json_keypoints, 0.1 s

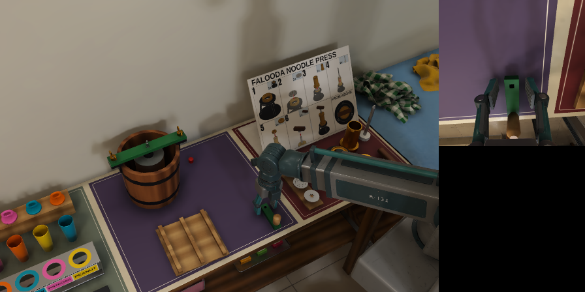R 502 154 19, 0 0 -100, -25 -97 0, 46. Base. Camera -62 837 1234, 52 -44 -73, -64 -77 1
{"arm": {"points": [501.6, 153.9, 138.8, 509.9, 185.9, 18.8, 493.2, 121.9, 18.8]}, "base": [0.0, 0.0, 0.000]}

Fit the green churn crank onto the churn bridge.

{"arm": {"points": [501.5, 153.9, 138.6, 504.8, 166.6, 18.6, 498.2, 141.2, 18.6]}}
